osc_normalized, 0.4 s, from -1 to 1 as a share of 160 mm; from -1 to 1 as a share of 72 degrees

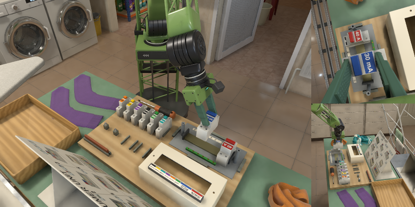R 909 203 191, 25 35 -90, 82 -57 0, 44. Base. Camera 1437 62 720, -75 -5 -66, -4 100 -3

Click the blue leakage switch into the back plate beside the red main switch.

[0.018, 0.210, -0.349, 0.000, 0.000, 0.000, 0.34, 0.000, 0.000, 0.000]
